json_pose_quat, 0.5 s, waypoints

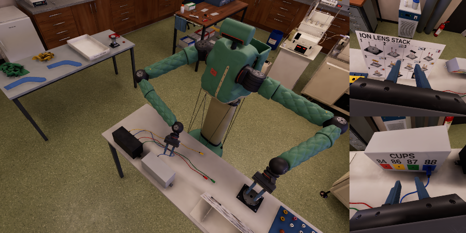R 738 114 90, 67 28 -69, 39 -92 0, 36. L 664 686 334, 74 -1 -67, -1 -100 0, 36. Base. Camera 1250 609 1326, -49 -44 -75, -73 67 8
{"right": {"position": [0.738, 0.114, 0.090], "rotation": [0.077, -0.900, -0.184, -0.387], "gripper": 0.036}, "left": {"position": [0.664, 0.686, 0.334], "rotation": [0.003, 0.913, -0.002, 0.407], "gripper": 0.036}, "base": [0.000, 0.000, 0.000]}

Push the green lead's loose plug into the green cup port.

{"right": {"position": [0.665, 0.259, 0.105], "rotation": [0.189, -0.804, -0.445, -0.346]}}
